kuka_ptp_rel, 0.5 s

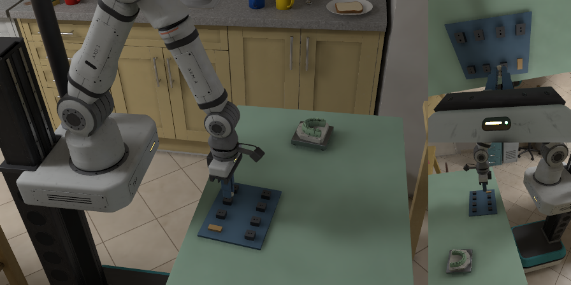R joints 7 24 134 0 21 3, 429 -47 95, 1 0 -100, -17 -98 0, 9. Torso joints 580. Base. Camera 656 -979 968, -21 77 -60, 98 21 -8

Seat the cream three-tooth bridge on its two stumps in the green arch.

PTP_REL {A1 -16.34, A2 5.57, A3 -12.20, A4 -0.35, A5 6.69, A6 23.81}
GRIP(0.0)
